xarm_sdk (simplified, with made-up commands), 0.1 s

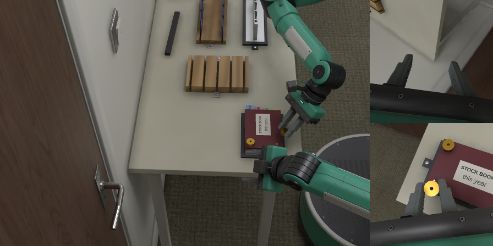R 432 185 102, 49 29 -82, 50 -86 0, 23. L 544 366 170, 56 -50 -67, 11 84 -53, 60. Base. Camera 606 1165 1345, 8 -62 -78, -100 -6 -5
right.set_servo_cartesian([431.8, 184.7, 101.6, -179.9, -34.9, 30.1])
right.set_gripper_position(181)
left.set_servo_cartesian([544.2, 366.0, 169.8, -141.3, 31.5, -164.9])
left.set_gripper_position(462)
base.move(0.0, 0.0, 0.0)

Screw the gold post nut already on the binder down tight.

right.set_servo_cartesian([432.0, 184.3, 101.8, -179.9, -34.9, 30.1])
right.set_gripper_position(113)
left.set_servo_cartesian([544.8, 375.2, 173.2, -138.7, 31.8, -161.0])
base.move(0.0, -0.1, 0.0)
